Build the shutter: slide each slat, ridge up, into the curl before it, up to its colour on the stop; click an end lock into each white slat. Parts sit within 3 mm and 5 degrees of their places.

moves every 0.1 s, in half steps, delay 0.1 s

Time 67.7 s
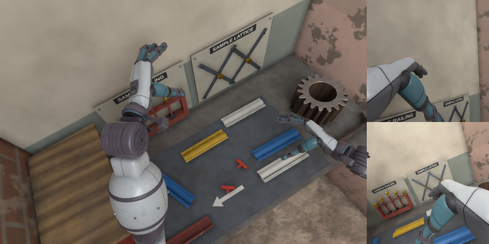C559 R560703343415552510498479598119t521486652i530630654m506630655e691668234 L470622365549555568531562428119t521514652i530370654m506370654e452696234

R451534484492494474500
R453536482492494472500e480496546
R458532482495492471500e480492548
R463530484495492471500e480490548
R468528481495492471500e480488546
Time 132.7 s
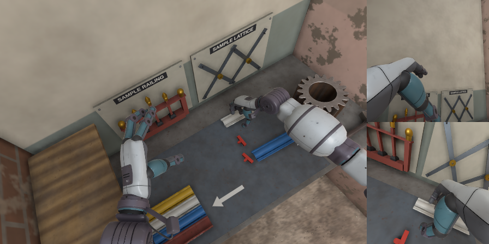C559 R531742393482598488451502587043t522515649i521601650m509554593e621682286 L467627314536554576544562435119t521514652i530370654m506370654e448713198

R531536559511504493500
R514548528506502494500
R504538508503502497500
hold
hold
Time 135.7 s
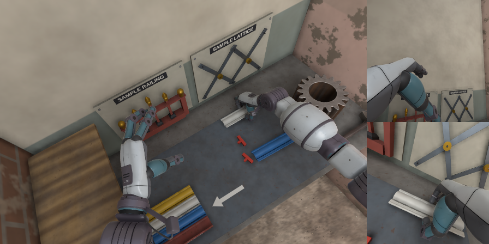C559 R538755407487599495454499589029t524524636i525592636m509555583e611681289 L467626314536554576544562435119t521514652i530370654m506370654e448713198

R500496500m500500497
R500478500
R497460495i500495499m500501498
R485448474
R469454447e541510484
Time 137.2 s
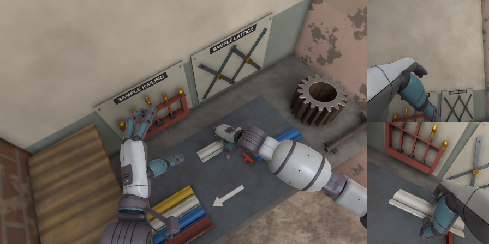C559 R505745356486599496452496588030t524524636i524592636m509556579e620697271 L467627314537554576544562435119t521514652i530370654m506370654e448713198

R439510404e477528467
R450524422500498500500
R470542452
R489552482
R501544498
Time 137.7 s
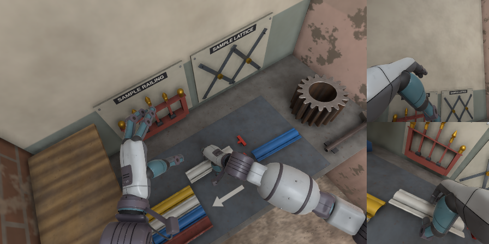C559 R492751336486599497451496587030t524524636i524592636m509556579e615705262 L467627314536554576544562435119t521514652i530370654m506370654e448713198

R499528502
R500514500
R501504498
hold
Rt500504499i501497499
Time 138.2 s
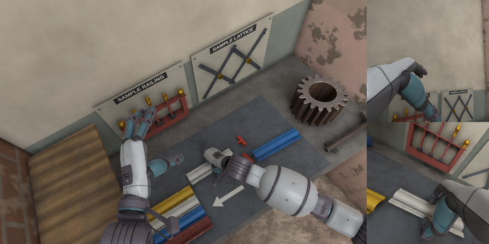C559 R492757336486599496451496587029t524524636i524592636m509556579e614706260 L467627314536554576544562435119t521514652i530370654m506370654e448713198

R500502500
R496502499
R489502494t499503499i500497499m500499502
R484502490m500499503
R481502487
R479502487m500500503
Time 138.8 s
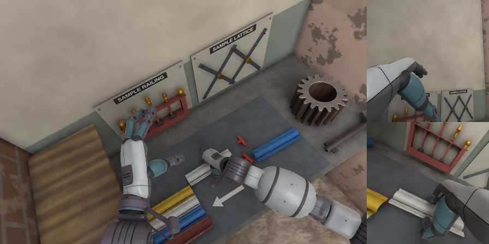C559 R490757335486599496451496587029t523524635i524592636m509555581e613707259 L467627314536554576544562435119t521514652i530370654m506370654e448713198

R477502486
R482502490500500500500
hold
hold
hold
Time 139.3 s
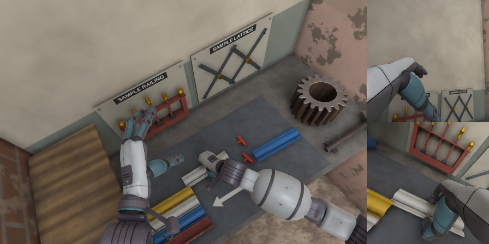C559 R486757333486599496451496587029t523524635i524592635m509555583e610708259 L467627314536554576544562435119t521514652i530370654m506370654e448713198

R484502492500502500500
R467502480
R451502471500502500500e462508494
R447502470
R450502473
R458502475t501502500i500498500
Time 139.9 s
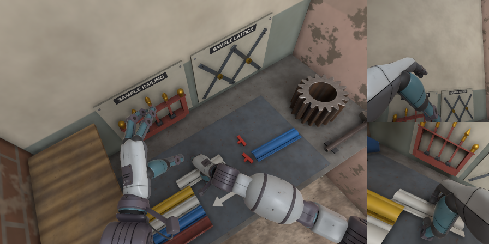C559 R478757328486599496452496588029t523524635i524592635m509555583e603710257 L467627314536554576544562435119t521514652i530370654m506370654e448713198

R475500485t500501500i500499500
R489498494t500500501i500500501
R498492499t500499502i500501502
R500488500t498499503i499501503
R499484502t499498503i499502503
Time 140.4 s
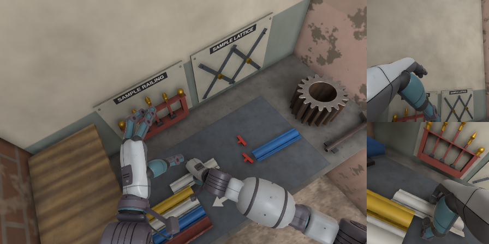C559 R473756325486599496452497588030t523524636i524593637m509555583e598711256 L467627314536554576544562435119t521514652i530370654m506370654e448713198

R505480504t497497506i498503506
R527468509492496506500t497494510i498505510m500499505
R553462518483492513500t500494509m500499507
R590474532472490522500t499496505i499503505m500500507e598472529
R617494541461486527500t501499501e618464527
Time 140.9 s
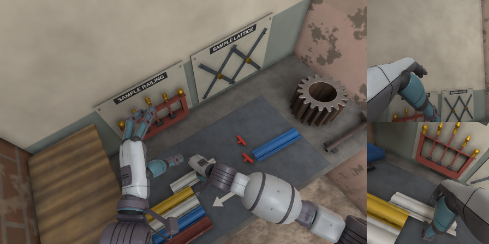C559 R477749326482598491450499587040t520517647i522599648m509554588e604709258 L467627314537554576544562435119t521514652i530370654m506370654e448713198

R633502549456486530500m500500502
R630502548456488532500t501499500
R611512539459490527500m500500501
R582522527465494522500
R526520504478496514500
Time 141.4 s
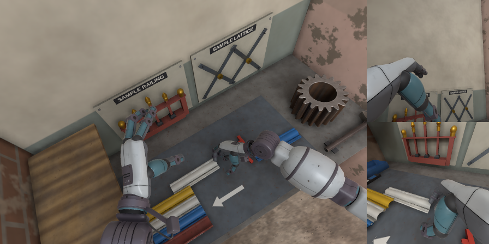C559 R507749335463582457440514579042t521515649i521601650m509554592e629700263 L467627314536554576544562435119t521514652i530370654m506370654e448713198

R477516482
R437506462
R422504455
R413502450
R412500449i500501500
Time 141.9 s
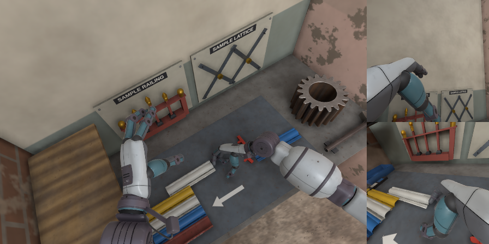C559 R501752330459575449438518576043t521515649i521601650m509554593e625702262 L467627314536554576544562435119t521514652i530370654m506370654e448713198

R413500450
R417500451
R424500456
R435500461
R454500474
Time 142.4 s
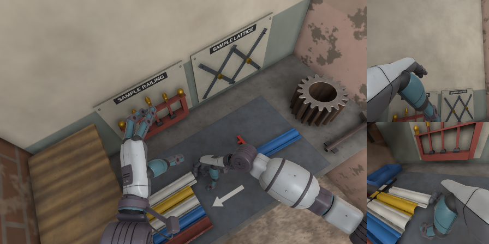C559 R479752318459575449438518576043t521515649i521601650m509554593e612707260 L467627314536554576544562435119t521514652i530370654m506370654e448713198

R470500482i501500500
R486500491
hold
hold
hold
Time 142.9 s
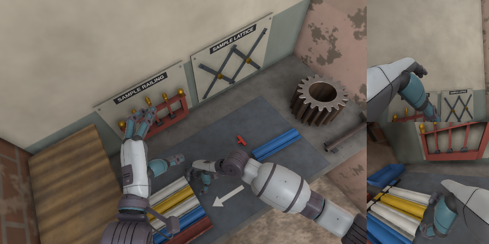C559 R473752314459576449438518576043t521515649i521601650m509554593e607708259 L467627314536554576544562435119t521514652i530370654m506370654e448713198

R507496504i501501501
R518488510
R528462516
R542442520502502501500i499500500
R571452532504504501500
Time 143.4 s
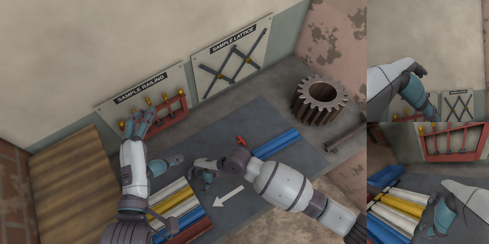C559 R475749316459575449438518576043t521515649i522602651m509554593e610707260 L467627314536554576544562435119t521514652i530370654m506370654e448713198

R601480544506506502500e584480501
R619498555505506504500
R622498558505506504500
R621500555505506504500
R619500555506508502500
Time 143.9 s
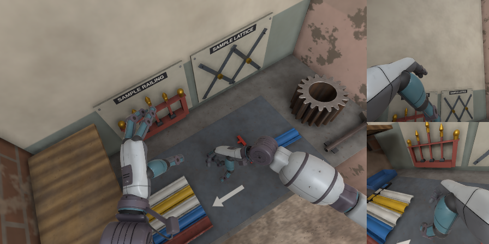C559 R500742327455577455442512580043t521515649i521602650m509554593e630702259 L467627314537554576544562435119t521514652i530370654m506370654e448713198

R619500555506508502500
R619500553506506502500
R621502555506506502500
R618500556506508502500
R619502555506508502500
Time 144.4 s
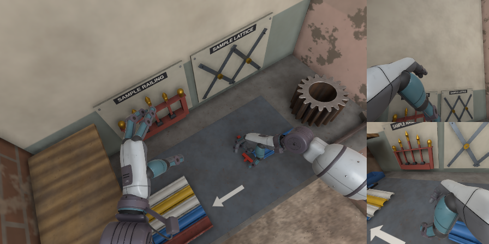C559 R531742342450578462447507584043t521515649i521602650m509554593e649696255 L467627314537554576544562435119t521514652i530370654m506370654e448713198

R617500554506508500500
R618500552506508500500
R614502551506506502500
R601512546506506502500
R580524537504506501500
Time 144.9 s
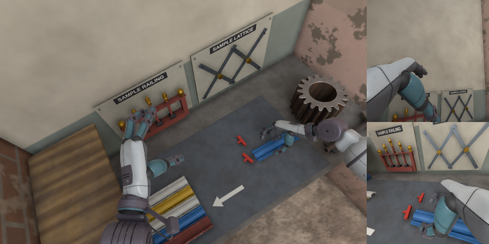C559 R562742356447579470452501588043t521515649i521602650m509554593e661690252 L467627314537554576544562435119t521514652i530370654m506370654e448713198

R549538523503504499500
R523546512
R506534502
R500514500
hold
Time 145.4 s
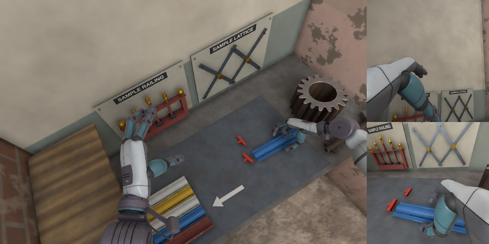C559 R574751361446580473455499589043t521515649i521602650m509554593e661691251 L467627314536554576544562435119t521514652i530370654m506370654e448713198

hold
R498506499
R497512501
R497518501
R499520502t501501497i501498497
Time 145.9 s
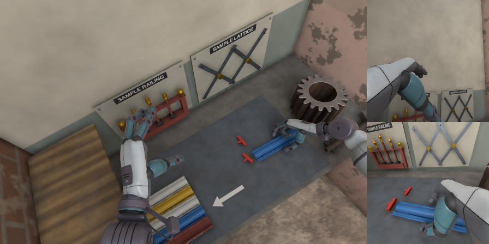C559 R573752361446580473455499589043t521515649i521602650m509554593e660691251 L467627314536554576544562435119t521514652i530370654m506370654e448713198

R498518499t502506490i502495491
R495514496t503509485i503492487
R493516496t501510488i502492489
R493516496t501510494i502491494
R495512496t500504500i500501500
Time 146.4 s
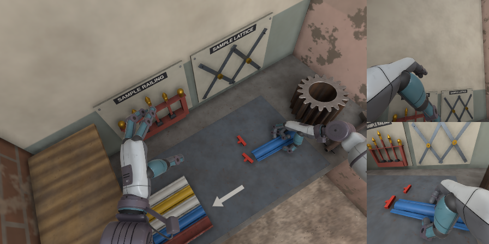C559 R573756361446580473455499589029t524524635i524593637m509554593e658693250 L467627314536554576544562435119t521514652i530370654m506370654e448713198

R495510496t499500502i500498501m500500499
R497506497t499502501i500496500m500500496
R499502497t500504500i501494499
R500500500t500503500i500497500m500500496
R500498500m500500496
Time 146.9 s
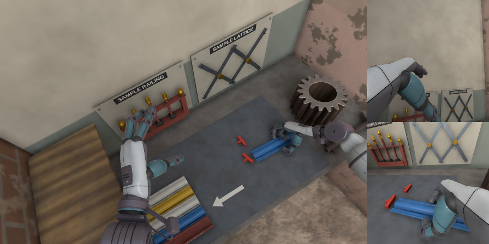C559 R572757360447580474455499589030t524523636i524592637m509555589e658693250 L467627314536554576544562435119t521514652i530370654m506370654e448713198

R498496499t500504499m500500496
R498494499t500506498i501496498m500500496
R500494500m500500496
R500492500m500500496
R500494500m500501497
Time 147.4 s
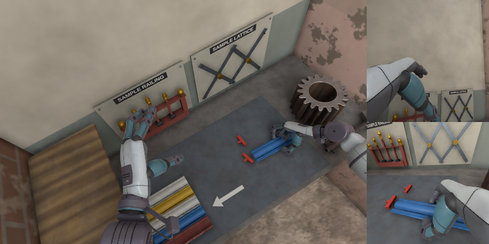C559 R572756360446580473455499589029t523524636i524593637m509555582e658693250 L467627314536554576544562435119t521514652i530370654m506370654e448713198

Rm500501498
hold
hold
R500478500
R496458499e520482504
R472448497e514484509
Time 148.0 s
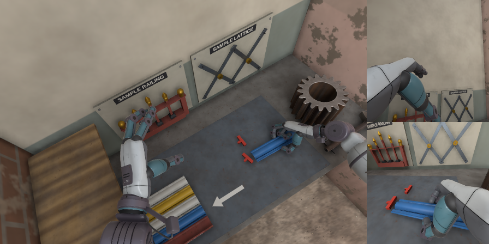C559 R572754360446580473455499589030t523524636i524593637m509556579e659692250 L467627314536554576544562435119t521514652i530370654m506370654e448713198

R440456490e496496513
R404474485499498502500e472512516
R383488484501498503500e454520518
R374498481502498501500
R374498481502498501500
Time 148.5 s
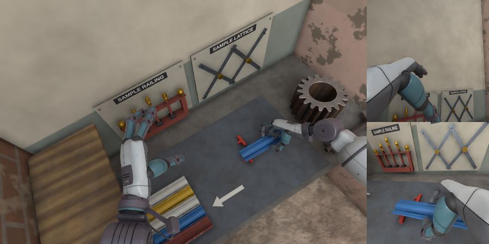C559 R554745358446580473454499589030t523524636i524593637m509556579e655692254 L467627314536554576544562435119t521514652i530370654m506370654e448713198

R376500480
R375498482501498503500
R374498481
R374498481502498501500
R375498482
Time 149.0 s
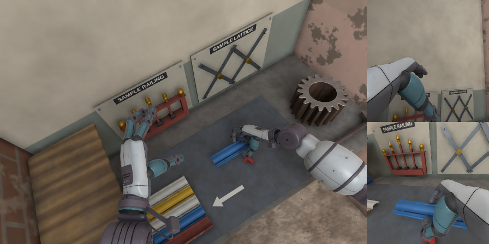C559 R521745353446580473452498588030t523524636i524593637m509556579e637699259 L467627314536554576544562435119t521514652i530370654m506370654e448713198

R377500482
R389510484502498501500
R408522486
R446538492
R479550495t502505498i500495499m500500499
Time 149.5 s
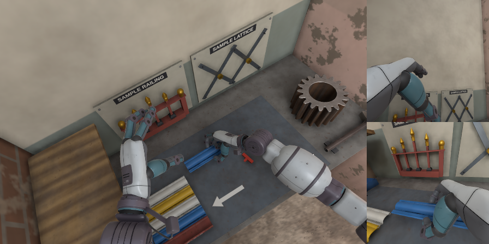C559 R491747349447580472451497587030t523524636i524593637m509556579e616704262 L467627314536554576544562435119t521514652i530370654m506370654e448713198

R500544500
R504528501
R503514499
hold
hold
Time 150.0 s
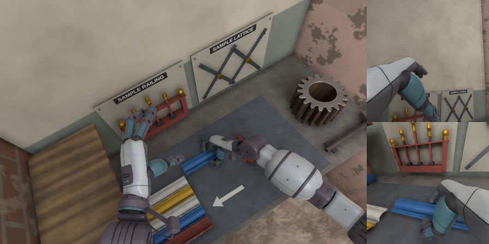C559 R489757349446580473451497587030t525524636i524593637m509556578e612706261 L467627314536554576544562435119t521514652i530370654m506370654e448713198

R500502500
hold
R494502498
R489502494500498500500
R482502490
R480502489
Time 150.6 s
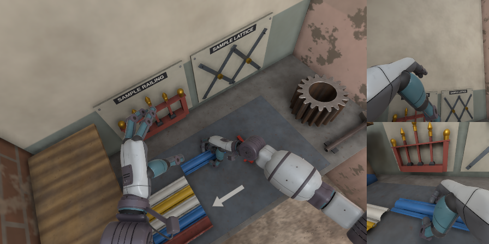C559 R488757348446580473450496587030t525524635i524593637m509556578e612706261 L467627314536554576544562435119t521514652i530370654m506370654e448713198

R477502486
R477500486
R482500490
hold
hold
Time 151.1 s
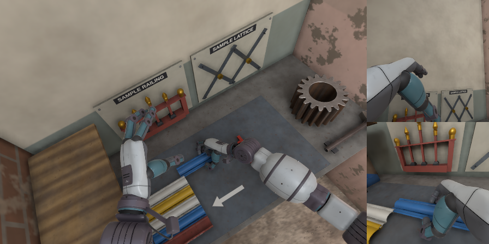C559 R483757345447580472450496587030t525524635i524593637m509556578e609707260 L467627314536554576544562435119t521514652i530370654m506370654e448713198

hold
R482500490
R465500480
R447502470
R443502468
R445500469
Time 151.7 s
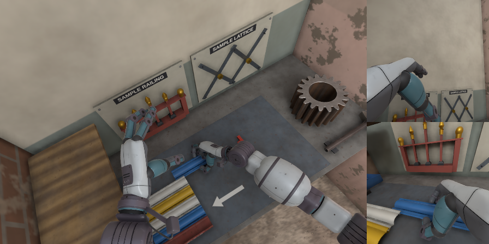C559 R475757341446580472450496587030t525524635i524593637m509556578e605708259 L467627314536554576544562435119t521514652i530370654m506370654e448713198

R456502475t500504499i501496499
R473498485t500501500i500499500
R491496495500498500500t500500501i500500501
R500492500t500499502i500501502
R502488501t498499503i499501503
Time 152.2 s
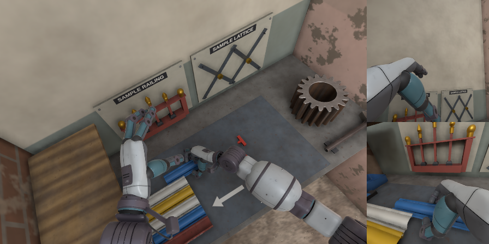C559 R468756337447580472449496586031t524523636i524593637m509556578e599710257 L467627314536554576544562435119t521514652i530370654m506370654e448713198

R500484500t498498503i499502503m500500502
R506480502498500499500t497494508i498505508m500499507
R528470510494498498500t498494510i498504509
R559462520491494497500t498496507i499505507m500500507e550478534
R594472534487488496500t499499503m500500507
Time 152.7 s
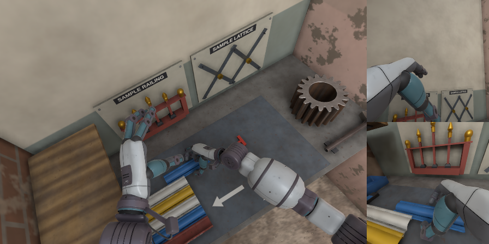C559 R471751338448580470449499586040t521516647i522599648m509555585e601709258 L467627314537554576544562435119t521514652i530370654m506370654e448713198

R619490540481486494500t499500501m500500507
R633498544479484493500t501500500
R624500539479484493500t501498500
R579514522485488495500
R525528500489492496500
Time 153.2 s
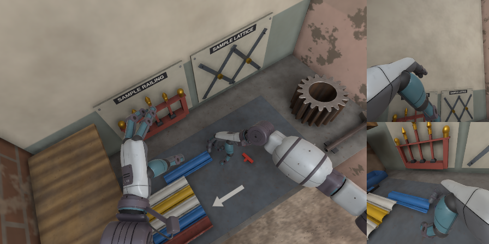C559 R501748346456576452439514578042t521515649i522602650m509555593e618700268 L467627314536554576544562435119t521514652i530370654m506370654e448713198

R473524478495496496500
R441506468
R418498454
R410502447
R405502445
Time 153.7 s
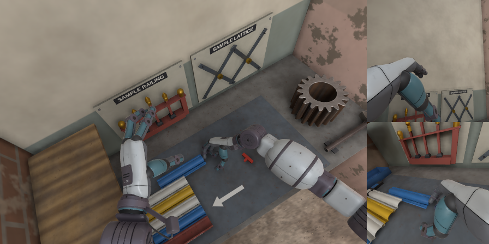C559 R490752339459575449438518576043t522515649i522601650m509555593e613701268 L467627314536554576544562435119t521514652i530370654m506370654e448713198

R408500446
R417500451
R429500459
R449500470
R468500481
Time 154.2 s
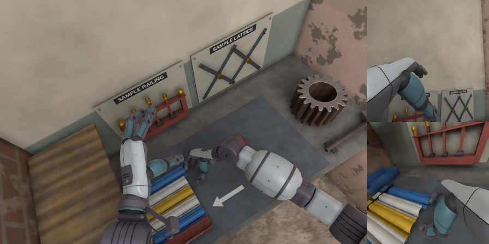C559 R469752327459576449438518576043t522515649i522602650m509555593e600705266 L467627314536554576544562435119t521514652i530370654m506370654e448713198

R495496496
R512490508
R514472509
R507456504
R500464500
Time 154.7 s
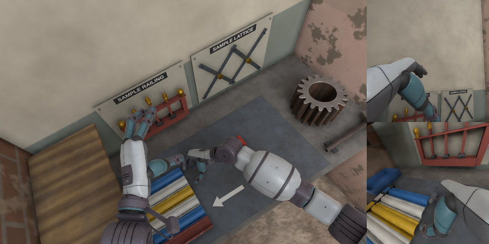C559 R468748327459576449438518576043t522515649i522601650m509555593e599705266 L467627314536554576544562435119t521514652i530370654m506370654e448713198

hold
hold
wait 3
Rt500499501i500501501
Rt500493503i499508503
Rt503483504i499514504
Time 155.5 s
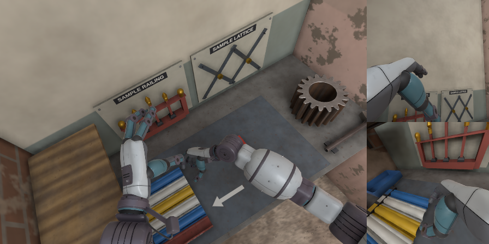C559 R468745327459575449438518576043t522514649i522602650m509555593e600704267 L467627314536554576544562435119t521514652i530370654m506370654e448713198

Rt501478503i500519503
Rt501481501i501516501
Rt499489499i501512499
Rt498495499
hold
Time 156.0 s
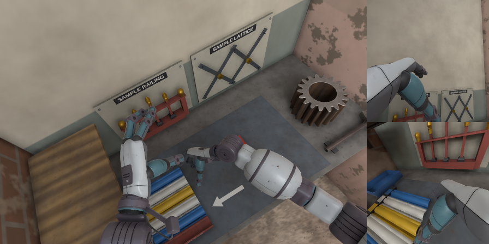C559 R468745327459575449438518576082t523488652i522627654m509555593e600704267 L467627314536554576544562435119t521514652i530370654m506370654e448713198

Ri500501500
R517494506t500507501i500490502e520494504
R548484514503500503500t500511501i500485502
R584482526505500504500t500513501i500485501
R609492532504500506500t500511500i500489500
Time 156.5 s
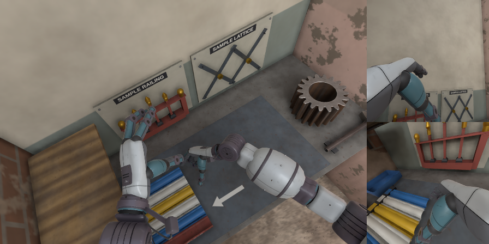C559 R472743328458576450438517576073t522493653i522619655m509555593e604703267 L467627314537554576544562435119t521514652i530370654m506370654e448713198

R623498537506498506500t500510500i500490500
R626500538507498504500t500510500i500495500
R625500537507498504500t500506500i500495500
R623500537506500506500t500505500i500496500
R625502537506500506500t500504500
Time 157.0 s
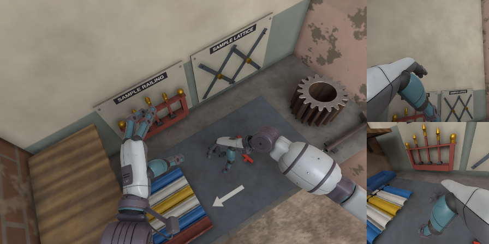C559 R503742337456577454437509577050t522509653i522605655m509555593e627701263 L467627314537554576544562435119t521514652i530370654m506370654e448713198

R623502537505500504500t500501500
R615502534505498504500t500504500i500495500m500500499
R600508529505498504500t500501500i500499500m499500500
R573516522t500502500i500498500
R538522513502500501500i500502500m500500501
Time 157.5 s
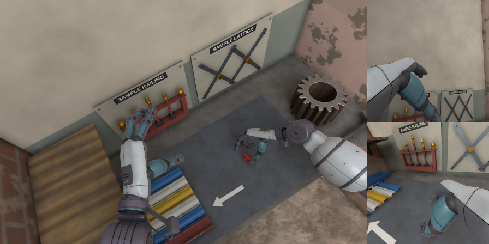C559 R533743346452578459436501577043t522514653i522600655m509555592e644697258 L467627314537554576544562435119t521514652i530370654m506370654e448713198

R515524505
R508524503
R508520503500500500500
hold
hold
